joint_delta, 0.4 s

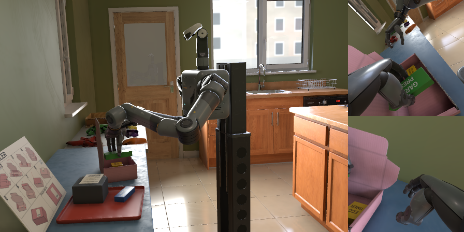R joints -18 28 -10 133 15 -47 36, 506 -223 930, 36 36 -86, 93 -13 34, 52, tips 17 12 124, 27 81 125, 6 81 125, -16 81 121. L joints 39 41 -41 107 78 -73 -31, 522 36 923, -1 0 -100, -6 100 0, 40, tips 17 -16 124, 26 -72 124, 6 -72 125, -15 -72 121. Torso joints 679. Base. Camera 719 1641 1351, -29 -94 -16, -95 30 -4

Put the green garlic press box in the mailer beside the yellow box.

R500501501499503501499499t500500500i500499500m500500500r500500500 L484448446414465554426485t501481497i499510498m500506498r500502500 B500500500
